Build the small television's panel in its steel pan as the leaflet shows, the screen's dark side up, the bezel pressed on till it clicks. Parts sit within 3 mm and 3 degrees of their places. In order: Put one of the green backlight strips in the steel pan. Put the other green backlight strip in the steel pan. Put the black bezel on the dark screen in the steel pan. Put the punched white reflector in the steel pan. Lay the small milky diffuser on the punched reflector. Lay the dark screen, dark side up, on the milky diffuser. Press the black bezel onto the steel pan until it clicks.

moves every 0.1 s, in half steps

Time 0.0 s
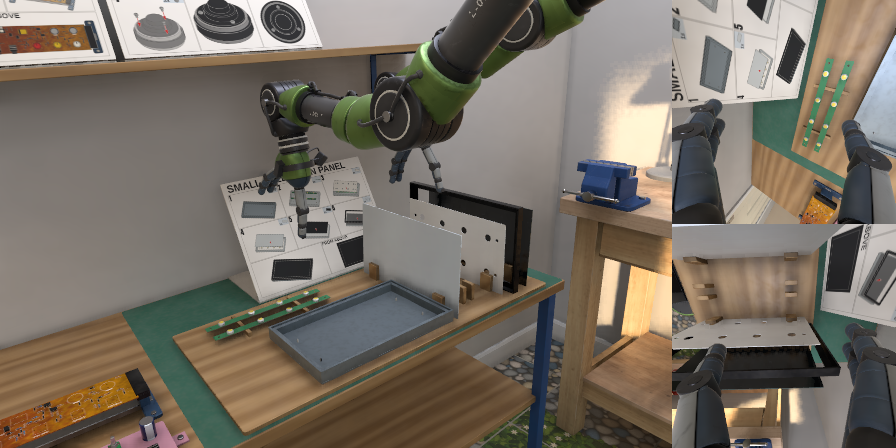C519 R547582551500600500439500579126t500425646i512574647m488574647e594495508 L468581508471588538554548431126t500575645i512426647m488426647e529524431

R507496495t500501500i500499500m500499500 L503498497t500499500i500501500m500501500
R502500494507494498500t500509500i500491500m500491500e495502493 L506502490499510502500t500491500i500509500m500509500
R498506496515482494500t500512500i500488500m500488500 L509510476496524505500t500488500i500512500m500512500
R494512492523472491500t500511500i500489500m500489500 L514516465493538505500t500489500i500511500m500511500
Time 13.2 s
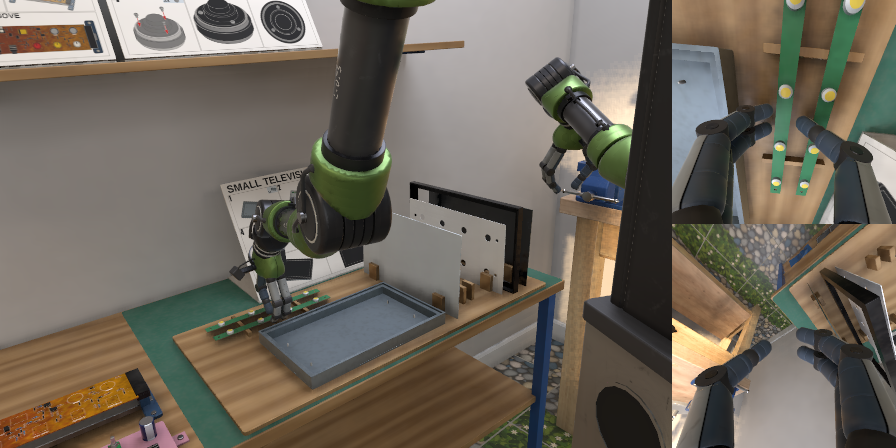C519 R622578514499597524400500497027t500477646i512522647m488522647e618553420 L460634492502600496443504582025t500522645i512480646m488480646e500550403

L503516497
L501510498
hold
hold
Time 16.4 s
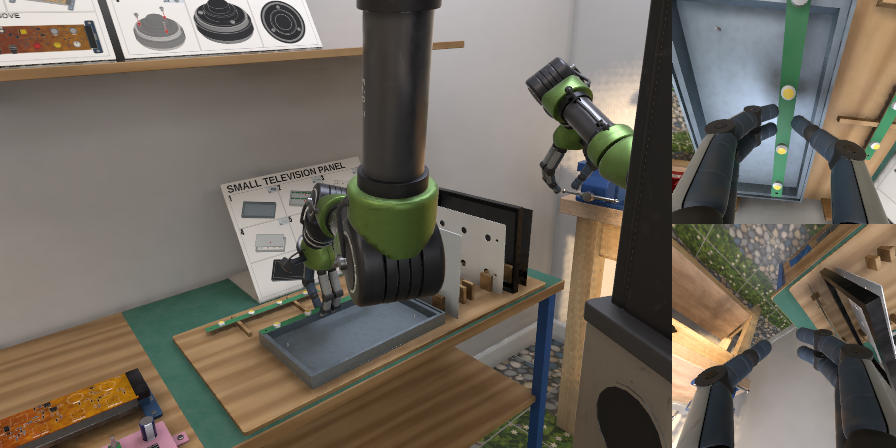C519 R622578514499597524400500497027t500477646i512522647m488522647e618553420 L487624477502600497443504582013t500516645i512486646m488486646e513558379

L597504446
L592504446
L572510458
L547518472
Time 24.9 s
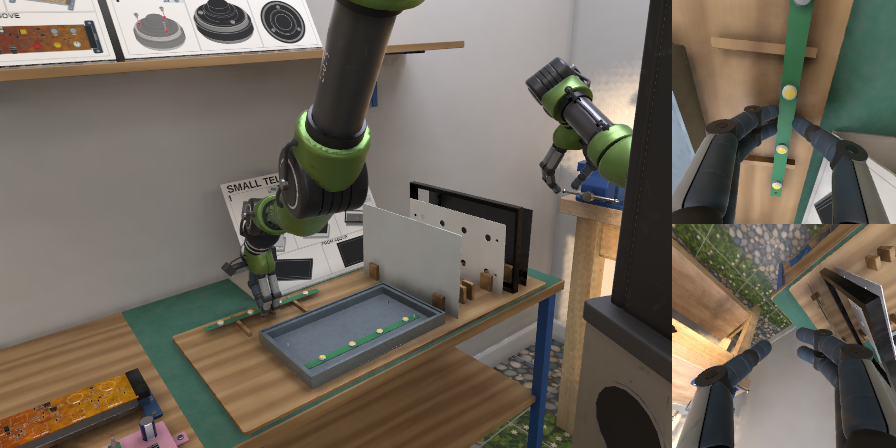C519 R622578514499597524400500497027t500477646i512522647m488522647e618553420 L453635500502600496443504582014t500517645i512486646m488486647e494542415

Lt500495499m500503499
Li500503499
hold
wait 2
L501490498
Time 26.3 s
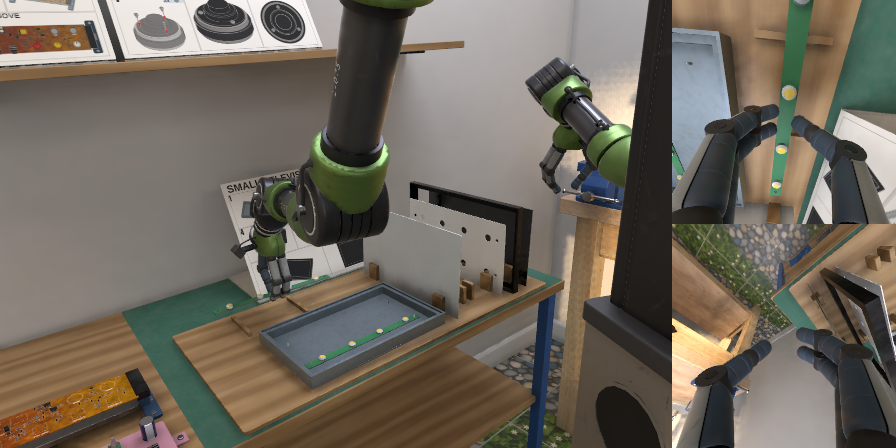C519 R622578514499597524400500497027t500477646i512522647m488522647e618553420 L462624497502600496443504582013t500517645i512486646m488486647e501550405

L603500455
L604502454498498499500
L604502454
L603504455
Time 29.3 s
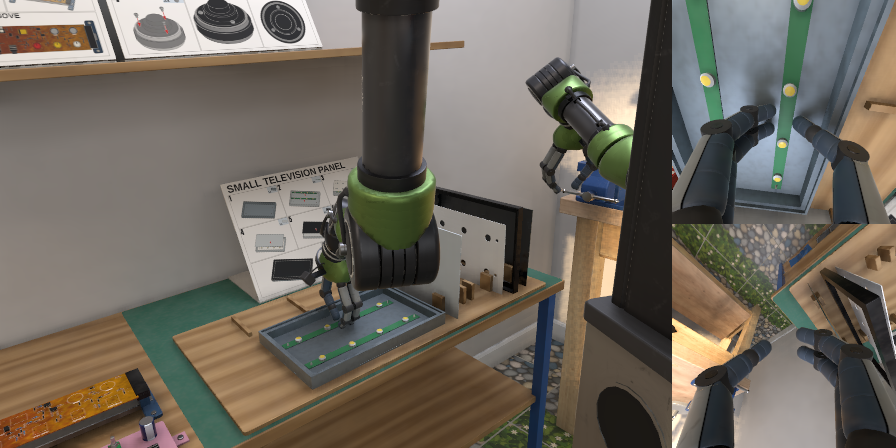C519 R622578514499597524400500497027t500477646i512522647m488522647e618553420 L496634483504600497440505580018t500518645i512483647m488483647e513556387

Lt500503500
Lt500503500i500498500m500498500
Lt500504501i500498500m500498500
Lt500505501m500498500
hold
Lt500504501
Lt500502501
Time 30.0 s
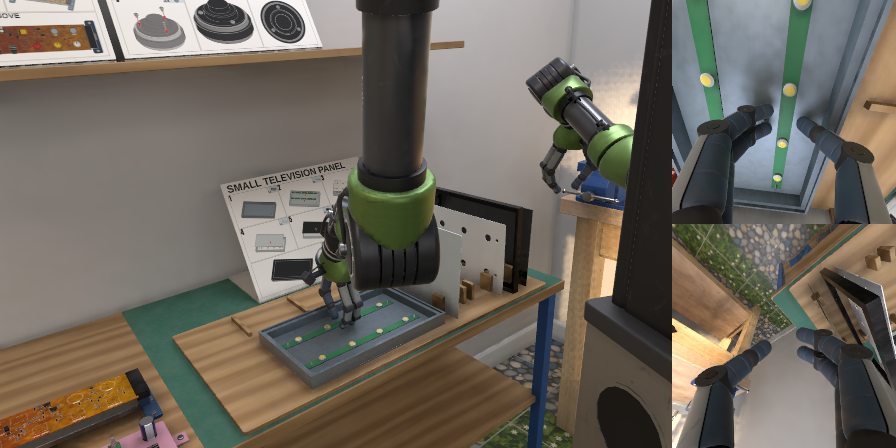C519 R622578514499597524400500497027t500477646i512522647m488522647e618553420 L496634483504600497440505580026t500523645i512480647m488479647e513556387

L501498498t500501501
L501486498t500498500
L501470498t500498500
L500458500
L498452499
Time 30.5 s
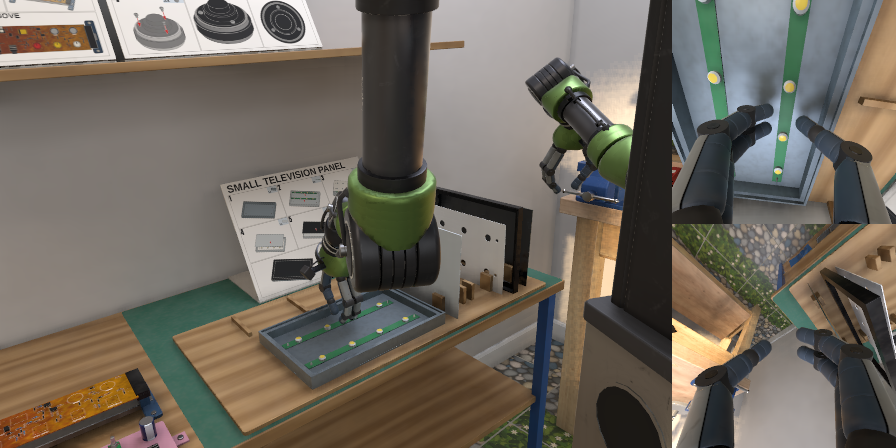C519 R622578514499597524400500497027t500477646i512522647m488522647e618553420 L496630483504600497440505580025t500522645i512480647m488479647e513557386

L500452497
L500456497
L501468498
hold
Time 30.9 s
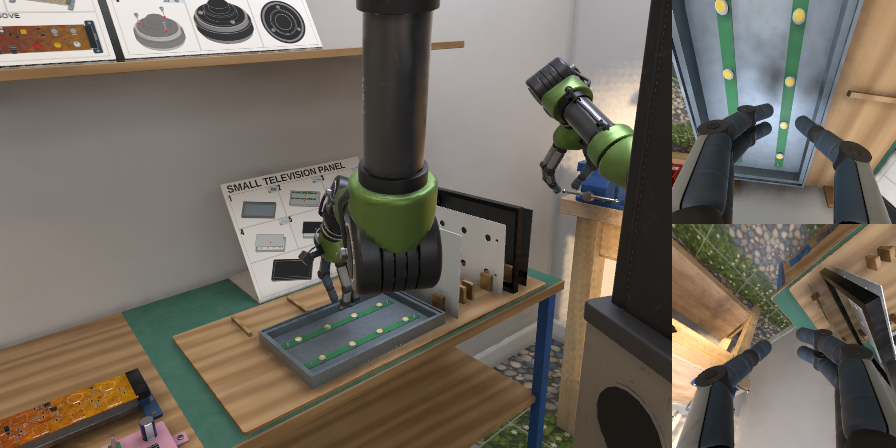C519 R622578514499597524400500497027t500477646i512522647m488522647e618553420 L496622483504600497440505580024t500521645i512480647m488479647e513557385

hold
hold
L517466511498486496500t500504500i500496500m500497500
L535432524498470490500t500505500i500495500m500496500
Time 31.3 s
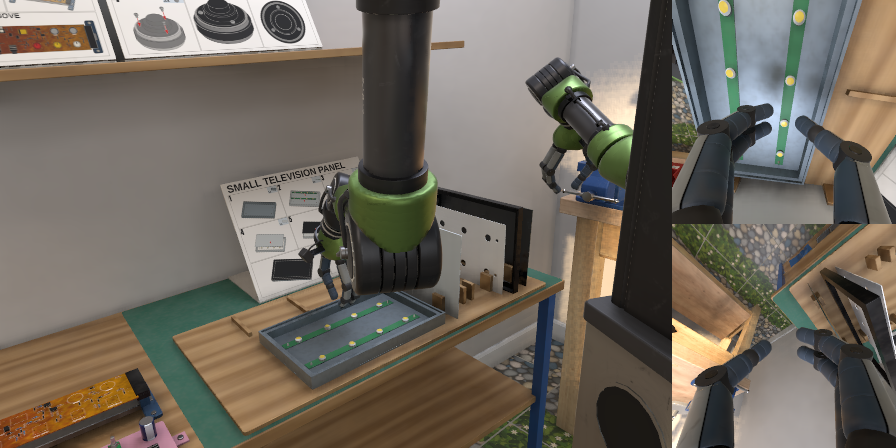C519 R622578514499597524400500497027t500477646i512522647m488522647e618553420 L496621483505600496439506579025t500522645i512480647m488479647e513557385

L556404539496460486500
L568402547494456485500
L574400552494458485500
L577402554494458485500
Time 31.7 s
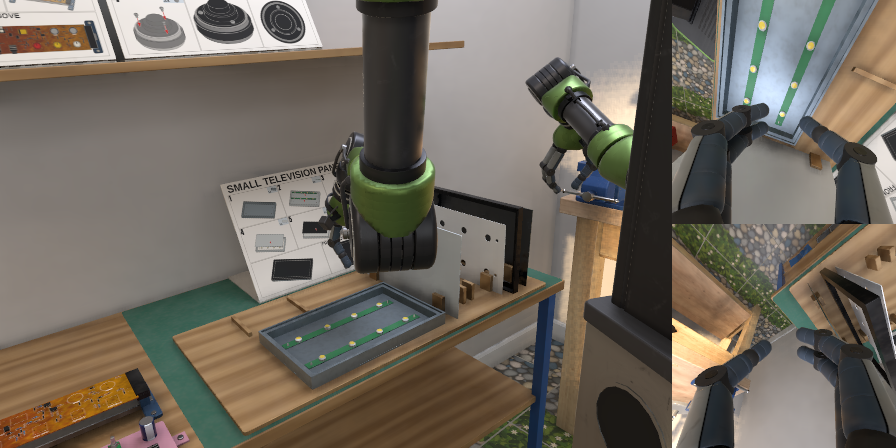C519 R622578514499597524400500497027t500477646i512522647m488522647e618553420 L507604491514599497422513561034t500526645i512475647m488475647e515554396

L578404553494458485500
L581408552494458485500
L584416552493456486500
L585426551495456488500
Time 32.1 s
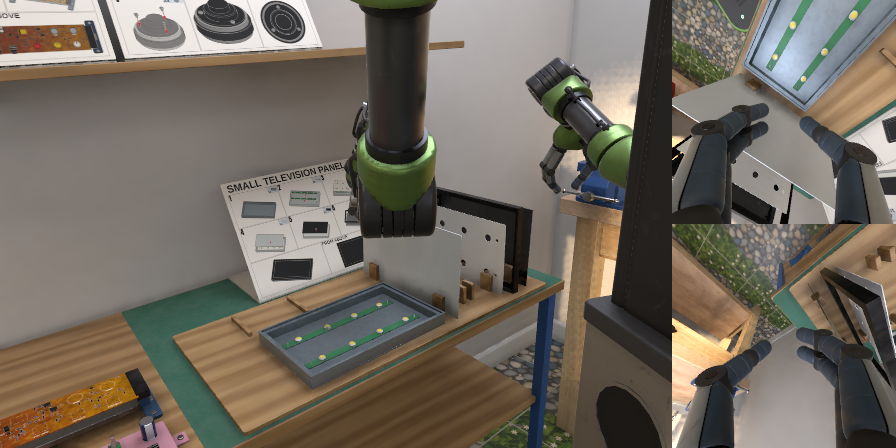C519 R622578514499597524400500497027t500477646i512522647m488522647e618553420 L521588501523597499411522539034t500526645i512475647m488475647e518548410

L585442551495456488500
L587454549495456488500
L587468549495454488500
L585476548496454489500
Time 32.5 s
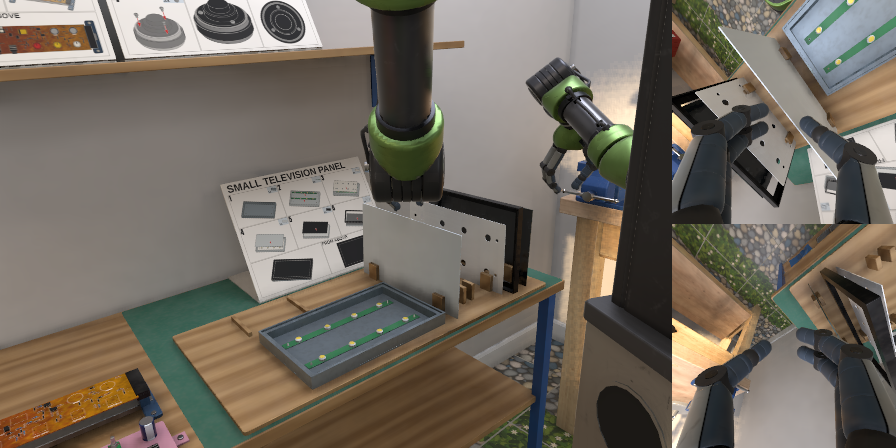C519 R622578514499597524400500497027t500477646i512522647m488522647e618553420 L537580510530595503405529513034t500526645i512475647m488475647e524540422

L585484548496454489500
L585486545496456489500
L585488542496454489500
L585490542496454489500
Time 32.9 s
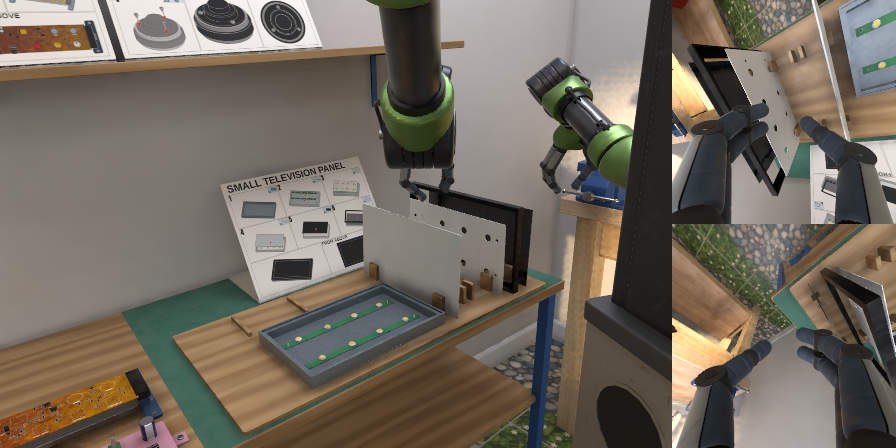C519 R622578514499597524400500497027t500477646i512522647m488522647e618553420 L552578519534594509407535486034t500526645i512475647m488475647e530531432

L585490542496454489500
L580488538498458490500
L555490525498470493500
hold
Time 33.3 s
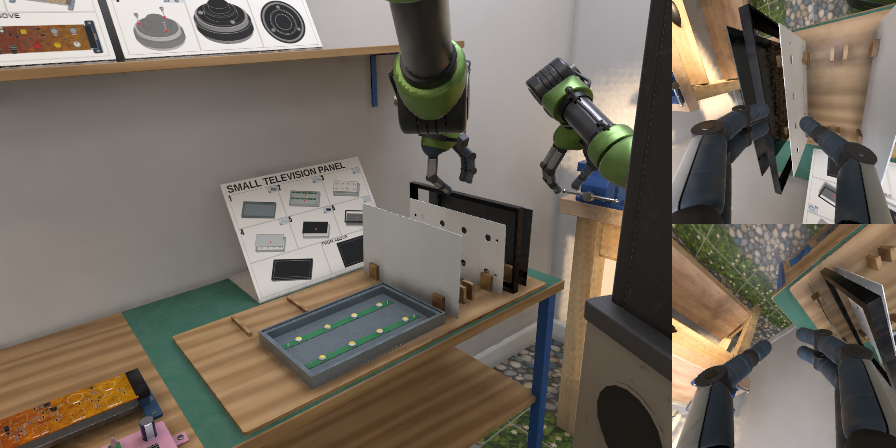C519 R622578514499597524400500497027t500477646i512522647m488522647e618553420 L566576526536592516416539463034t500526645i512475647m488475647e537520440

hold
hold
hold
hold
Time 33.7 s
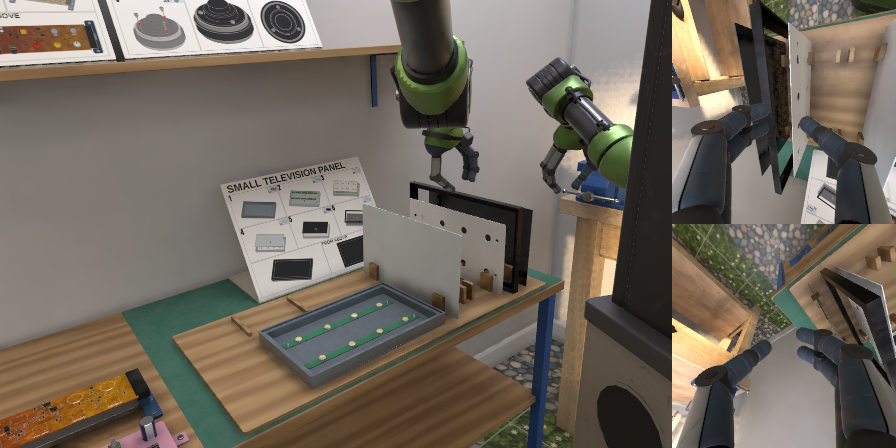C519 R622578514499597524400500497027t500477646i512522647m488522647e618553420 L567576526536592517417540461034t500526645i512475647m488475647e537519441

hold
hold
hold
hold
B501497502
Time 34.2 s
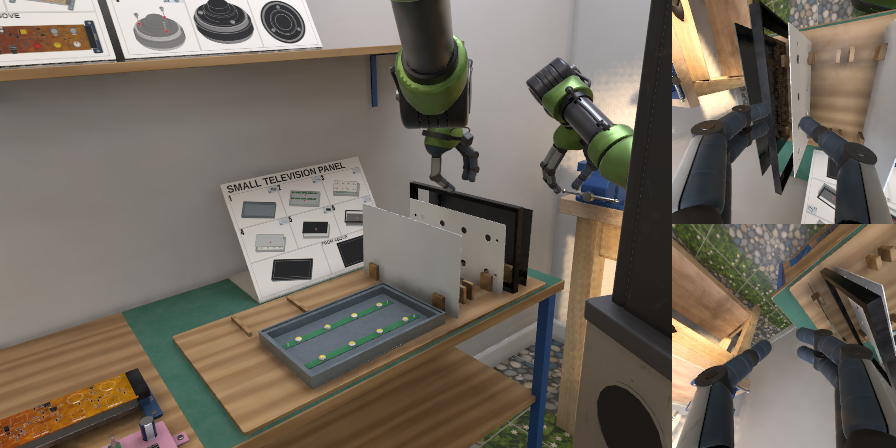C519 R622578514499597524400500497027t500477646i512522647m488522647e618553420 L567576526536592516417540461034t500526645i512475647m488475647e537519441

B503487509
B507473518
B510460526
B513452532
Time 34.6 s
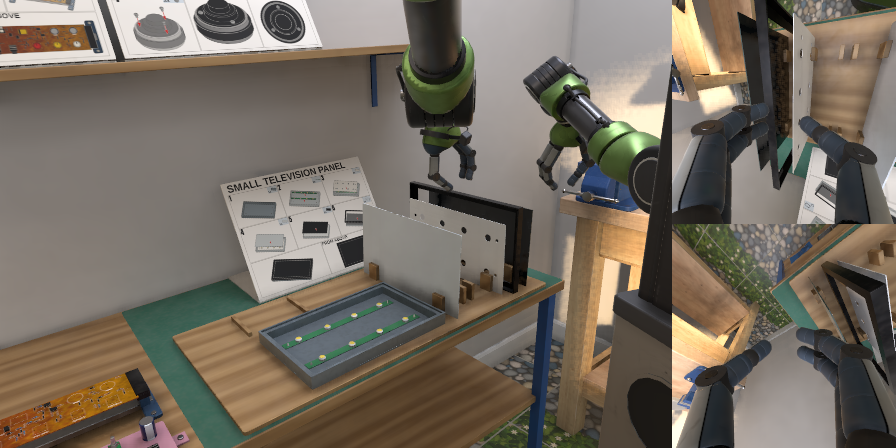C519 R622577520499597524400501493027t500477646i512522647m488522647e624553426 L566576530536591518419540457034t500526645i512475647m488475647e542519443

B514448535
L503498500 B514449534
B512454530
B510464524
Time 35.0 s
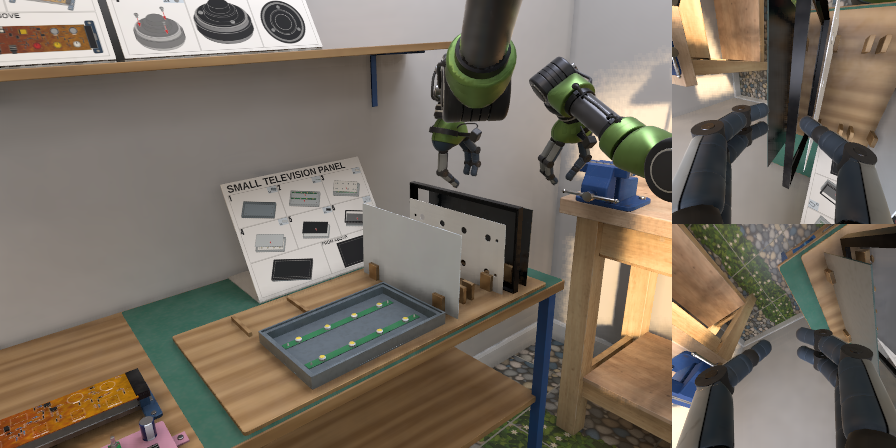C519 R628579536496597524401500483027t500477646i512522647m488522647e637553441 L572576540533592521423539450034t500526645i512475647m488475647e554519450

B506477516
hold
hold
hold
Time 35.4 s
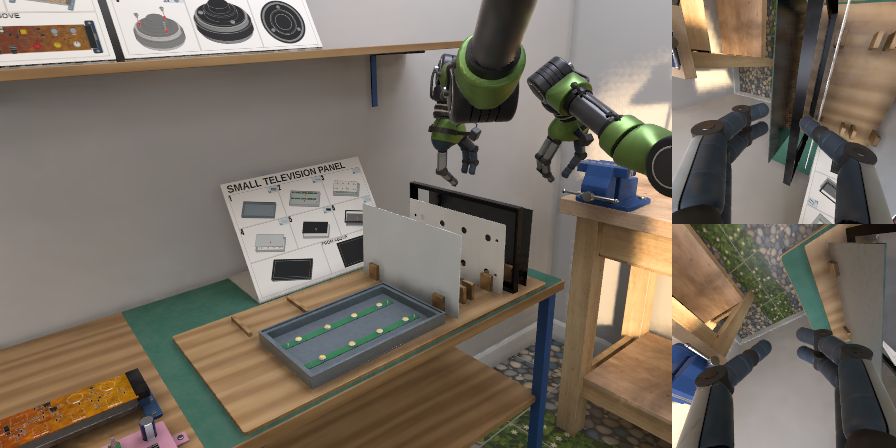C519 R628578539495597524402500480027t500477646i512522647m488522647e640553445 L571576542533592522425540448034t500526645i512475647m488475647e556520451

hold
hold
hold
L503500500
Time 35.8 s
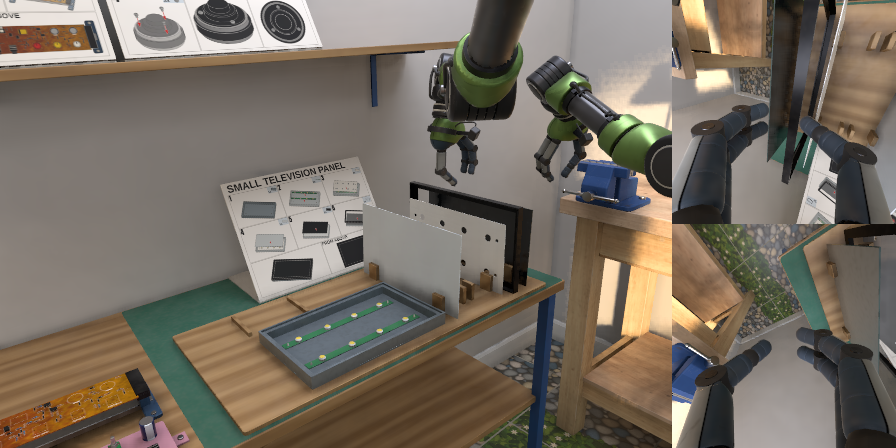C519 R627578539495597524402500480027t500477646i512522647m488522647e640553445 L571576541533592522425540448034t500526645i512475647m488475647e556519452

hold
hold
R497496495 L497500495
L500514494
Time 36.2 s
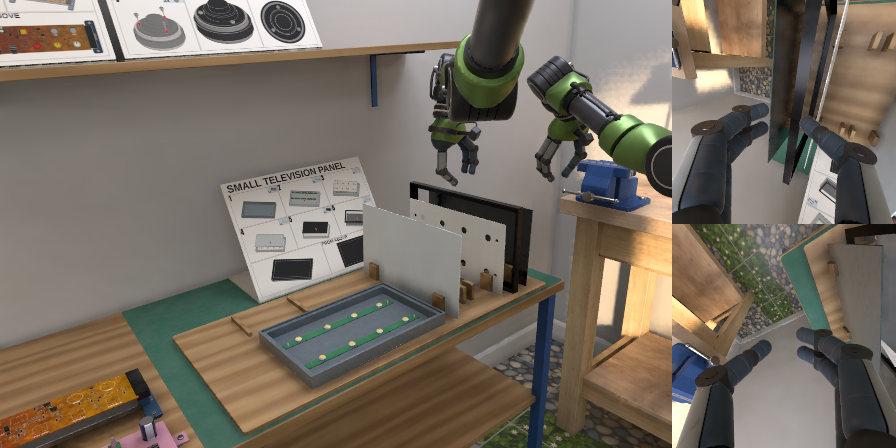C519 R628578539495597524402500480027t500477646i512522647m488522647e640553445 L571576541533592522425540448034t500526645i512475647m488475647e556519452

L503530497
L504540495
L503542497
L501538496
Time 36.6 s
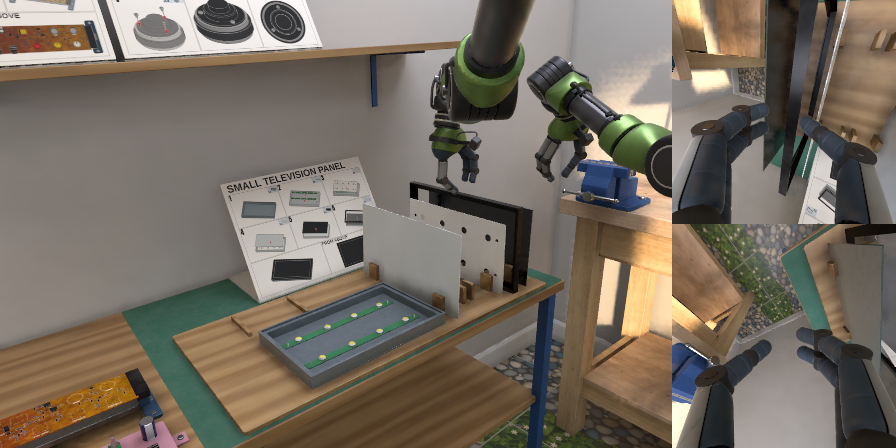C519 R628578539495597524402500480027t500477646i512522647m488522647e640553445 L572582541533592522425540448034t500526645i512475647m488475647e557519452

L500534494
L500532494
L500530494
L498518496
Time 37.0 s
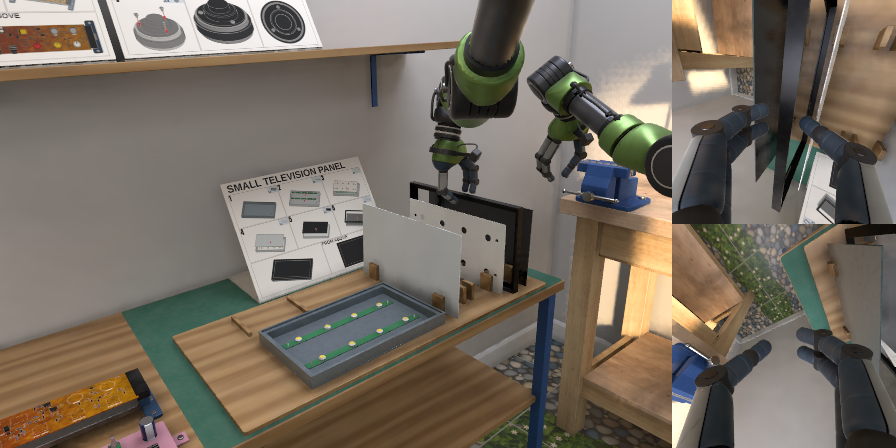C519 R628578539495597524402500480027t500477646i512522647m488522647e640553445 L572588541533592522425540448034t500526645i512475647m488475647e557518452

L498508496
hold
hold
hold
L500496497t500496500i500504500m500505500
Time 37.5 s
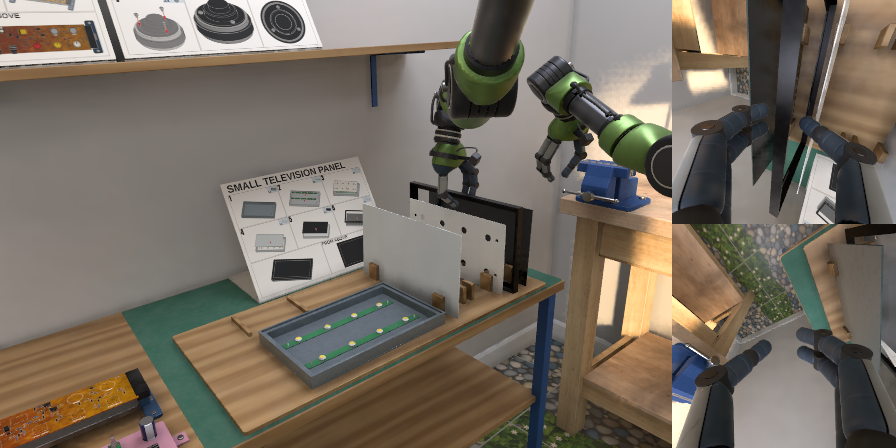C519 R628578539495597524402500480027t500477646i512522647m488522647e640553445 L572590541533592522425540448034t500526645i512475647m488475647e557518452

L503498500t500495500i500505500m500506500
Lt500495500i500505500m500506500
L503498500t500495500i500505500m500506499
L501498498t500495500i500505500m500506499
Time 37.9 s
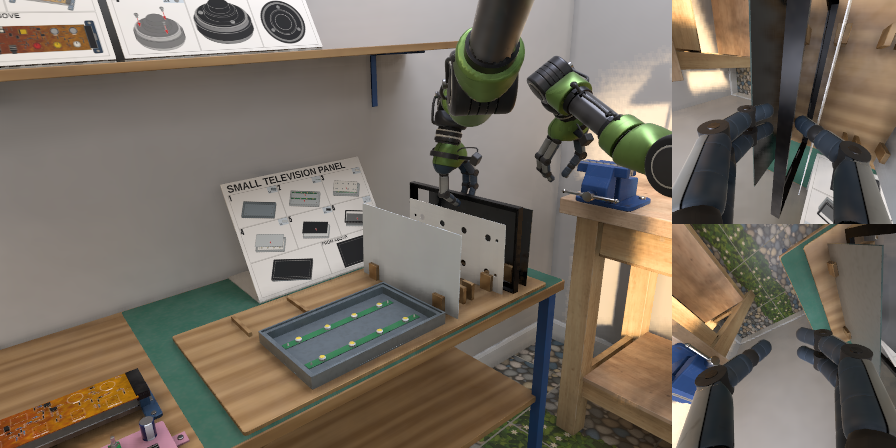C519 R628578539495597524402500480027t500477646i512522647m488522647e640553445 L572590542533592522425540448021t500520645i512481647m488482647e557517453

L501496498t500495500i500505500m500506500
Lt500495500i500505500m500505500
Lt500495500i500505500m500505500
Lt500495500i500505500m500505500
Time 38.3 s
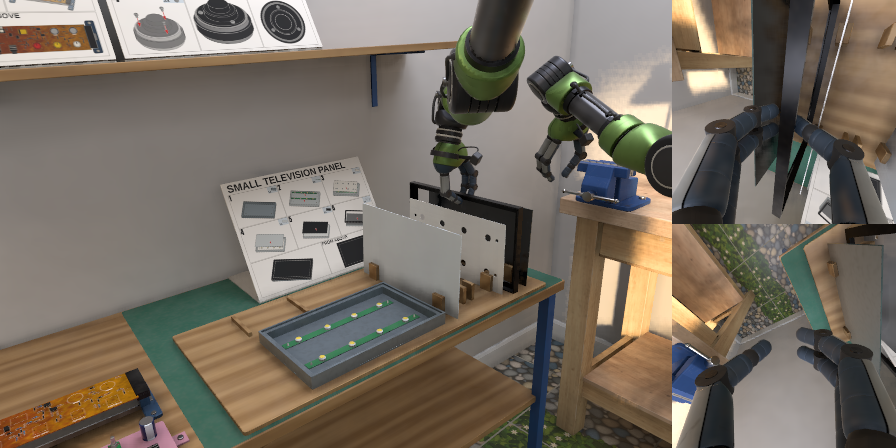C519 R628578539495597524402500480027t500477646i512522647m488522647e640553445 L573590542533592522425540448009t500514645i512487647m488488647e557516454

Lt500495500i500505500m500505500
Lt500495500i500505500m500505500
Lt500495500i500505500m500505500
Lt500500499i500506500m500501500
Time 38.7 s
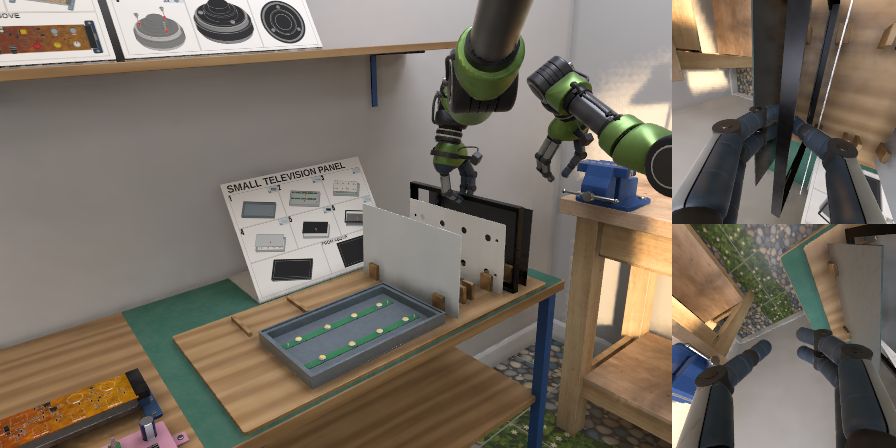C519 R628578539495597524402500480027t500477646i512522647m488522647e640553445 L573590542533592522425540448001t500510646i512491647m488492648e557516454

Lt500494497i500505498m500506497
Lt500481490i500514493m500515492
Lt500471482i500521487m500523487
L500486497503500500500t500470480i500523486m500524486
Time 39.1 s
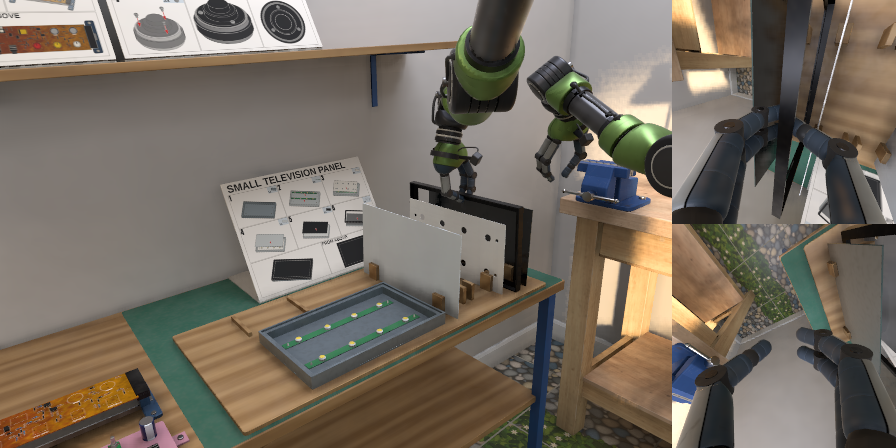C519 R628578539495597524402500480027t500477646i512522647m488522647e640553445 L573590542533592522425540448000t500508644i512493646m488493646e557516454

L500472497503500497500t500471481m500525486
L500458494506500492500
L495450493509500489500t500473483
L489442488512500486500
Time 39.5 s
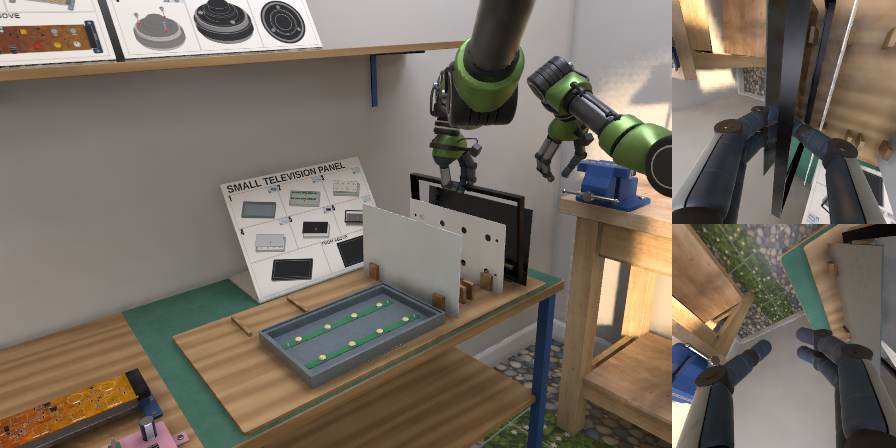C519 R628578539495597524402500480027t500477646i512522647m488522647e640553445 L573584542536590525426544449000t500507644i512493646m488493646e556521451

L484434484514500483500
L478426479518500479500
L473422473522502477500
L463420466526502475500
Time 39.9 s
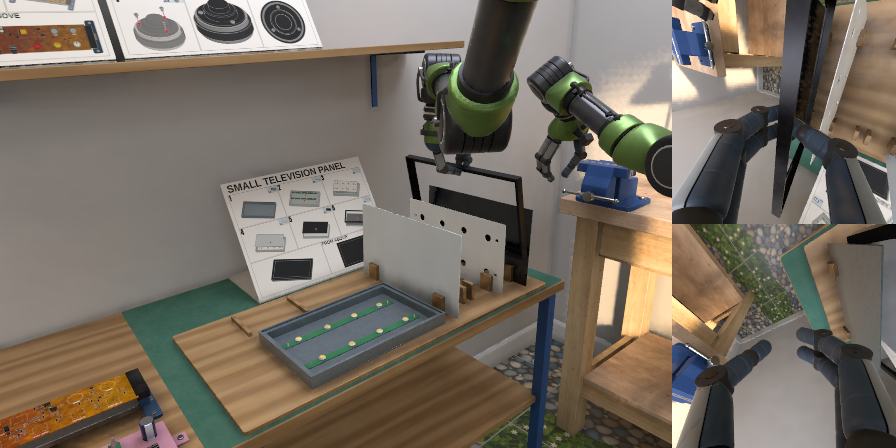C519 R628578539495597524402500480027t500477646i512522647m488522647e640553445 L569570539547581536433559455000t500507644i512493646m488494646e552530443

L457420461528502476500
L449422455529502475500
L443424452529502475500
L439428449528504476500
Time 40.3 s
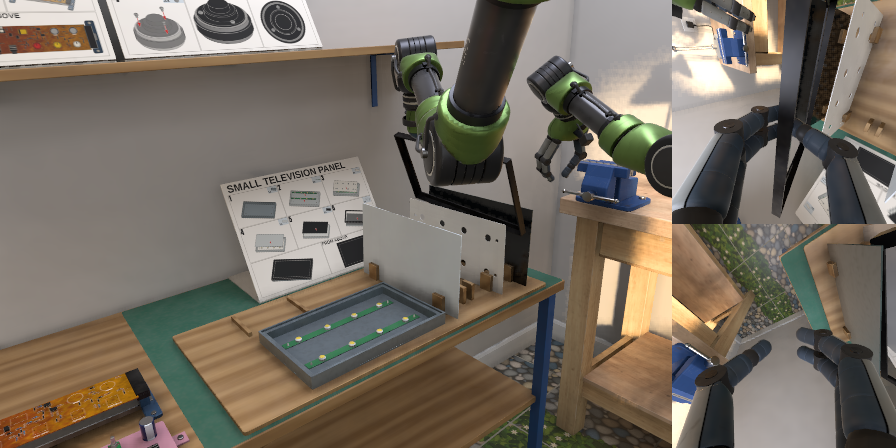C519 R628578539495597524402500480027t500477646i512522647m488522647e640553445 L561556532558566548442575467000t500507644i512493646m488494646e545539432

L437430450525502477500
L436440452523498472500
L435454450521490468500
L421470439518486466500
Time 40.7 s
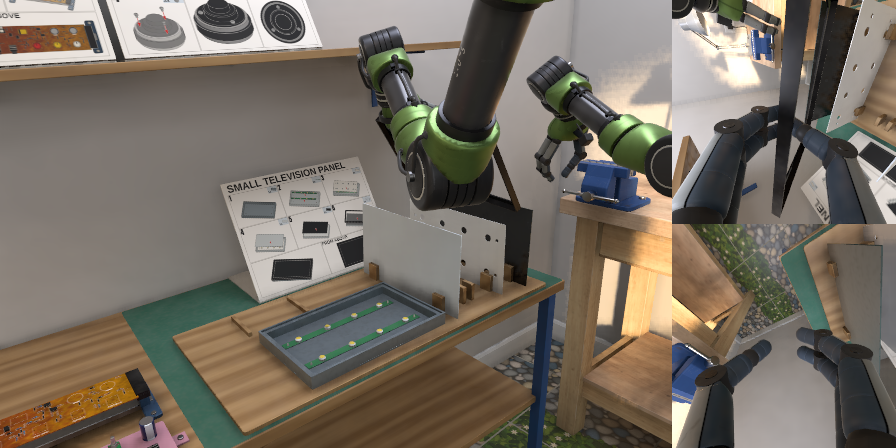C519 R628578539495597524402500480027t500477646i512522647m488522647e640553445 L549546524566548558456587477000t500507644i512493646m488494646e538545423

L407480427516484469500
L396490415512486473500
L394498411511486478500
L396506410510486482500
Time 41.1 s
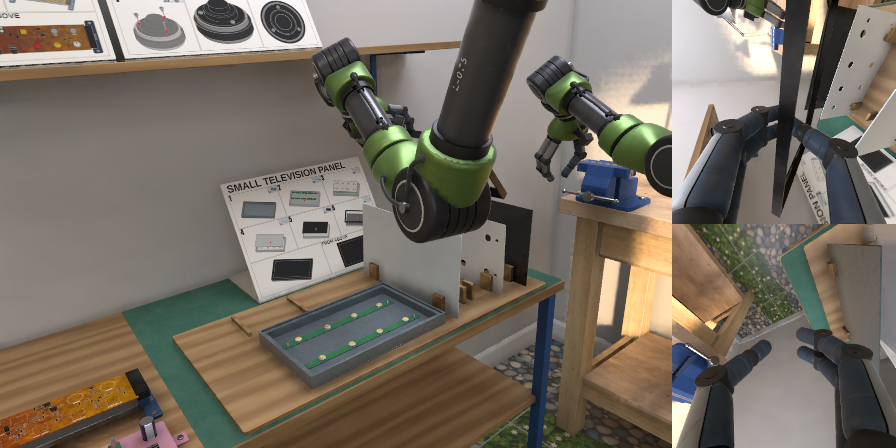C519 R627578539495597524402500480027t500477646i512522647m488522647e640553445 L534544512567535566471594480000t500507644i512493646m488494646e533551410

L397510411509486486500
L398514410507486488500
L398516410507486488500
L400518411508486491500
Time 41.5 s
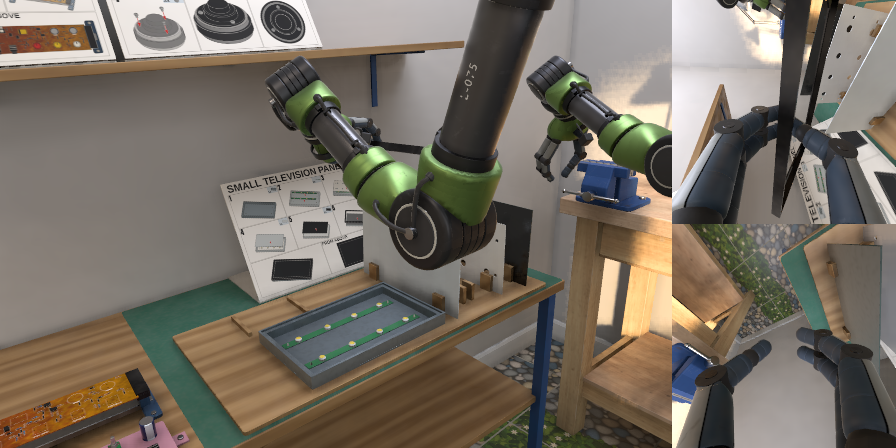C519 R627578539495597524402500480027t500477646i512522647m488522647e640553445 L513547495563525574481597483000t500507644i512493646m488494646e531554398

L400520411508486494500t500474484i500524486m500525485
L401524409507486495500
L401528409507484495500
L403530411505484497500
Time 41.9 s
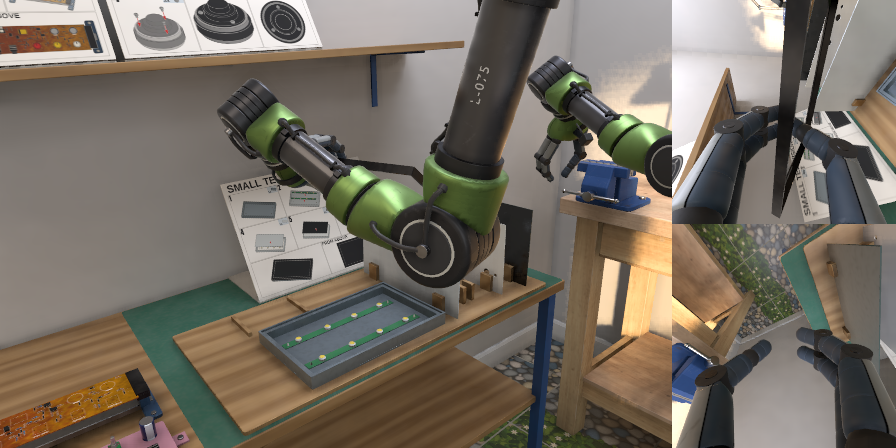C519 R627578539495597524402500480027t500477646i512522647m488522647e640553445 L498551481557520579485598485000t500507644i512493646m488494646e530556390

L404532412504484498500
L404534412504486498500
R496500499 L403536413503486500500
R462502499496492499500 L400534414502486501500
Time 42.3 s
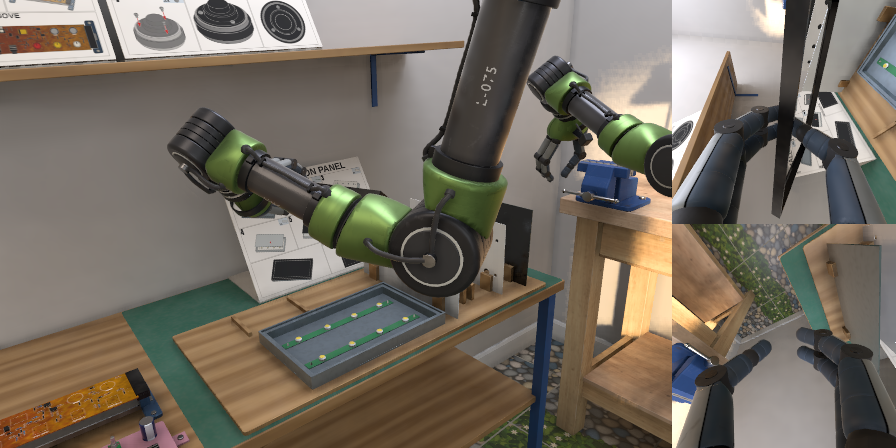C519 R627578539495597524402500480027t500477646i512522647m488522647e640553445 L478557464549518585488598487000t500507644i512493646m488494646e528556385

R422506500491486495500 L399532415502484501500
R392508501488480495500 L398528417502486501500
R382508500487478494500 L396526418499486502500
R382508498487478494500 L393522419497486500500
